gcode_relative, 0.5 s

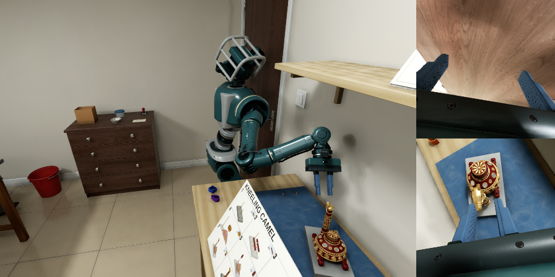R 140 -699 207, -18 -55 -81, -94 33 -1, 29. L 214 455 408, 82 16 -55, 17 -98 -3, 110. Base. Camera -394 -1270 733, 17 89 -41, 98 -20 -3

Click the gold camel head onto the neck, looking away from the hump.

T1 G91 G1 X-12.5 Y26.3 Z16.1 A-1.4 B0.8 C4.3 S28.6
